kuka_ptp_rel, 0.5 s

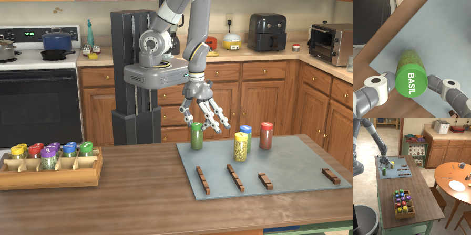R joints -32 28 -52 136 36 37 -74, 421 -93 112, 4 1 -100, 99 13 4, 39, tips 0 -33 176, 30 119 162, 0 29 178, -30 118 162. Torso joints 885. Base. Camera 1414 -1100 660, -69 63 -35, 67 74 0

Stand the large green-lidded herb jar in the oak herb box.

PTP_REL {A1 -4.42, A2 -6.12, A3 -11.82, A4 -2.26, A5 -14.26, A6 8.14, A7 2.03}
GRIP(24.1)
SET_thumb({thumb_x 0.0, thumb_y 1.1, thumb_z -0.3})
SET_index({index_x 0.0, index_y -9.4, index_z 6.1})
SET_middle({middle_x 0.0, middle_y -1.5, middle_z -0.4})
SET_ring({ring_x 0.0, ring_y -12.3, ring_z 8.3})
